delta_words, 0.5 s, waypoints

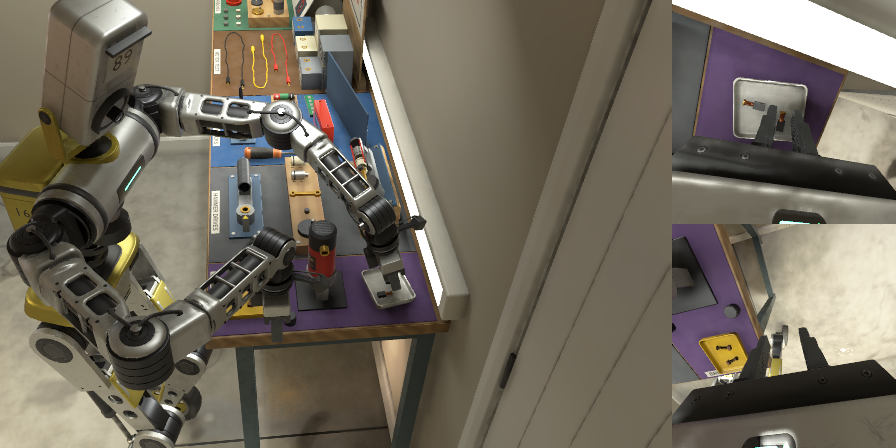R -69 1027 812, 0 100 0, 13 0 -99, 41. L 176 1094 1000, 27 96 6, 21 0 -98, 21. Base. Camera 1144, 3 68 73, 100 -4 0

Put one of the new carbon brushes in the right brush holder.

L down 31 near 1 ccw 1 B500500500
